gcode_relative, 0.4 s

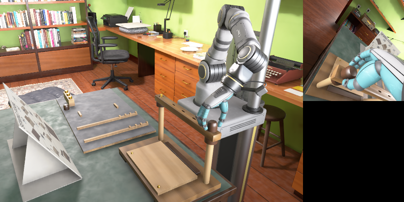R 358 343 248, -1 1 -100, 96 -29 -1, 33, tips 12 16 104, 20 63 105, 5 61 105. Base. Camera 827 816 620, -44 -79 -42, -87 49 0

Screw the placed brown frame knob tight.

G91 G1 X-0.4 Y-0.4 Z0.1 A-0.2 B-0.1 C39.1 S35.2
M100 (thumb) -0.1 0.2 1.0
